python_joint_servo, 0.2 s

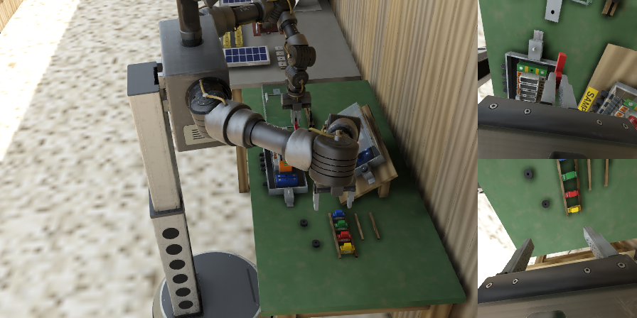R joints 102 55 -118 128 -71 -6 -102, 397 -350 227, 0 0 -100, 99 -12 0, 89. L joints 88 29 -118 114 -64 -14 75, 429 214 136, 0 0 -100, 99 -12 0, 8. Torso joints 919. Base. Camera -2 -1370 1329, 9 76 -65, 98 -17 -5
right.servo_j([1.777, 0.951, -2.060, 2.235, -1.243, -0.100, -1.780])
right.gripper.move(0.089)
left.servo_j([1.531, 0.513, -2.059, 1.997, -1.117, -0.238, 1.314])
left.gripper.move(0.008)
torso.move(0.919)
base.move(0.000, 0.000, 0.000)

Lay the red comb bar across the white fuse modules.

left.servo_j([1.488, 0.356, -2.026, 2.035, -1.164, -0.281, 1.515])
left.gripper.move(0.000)
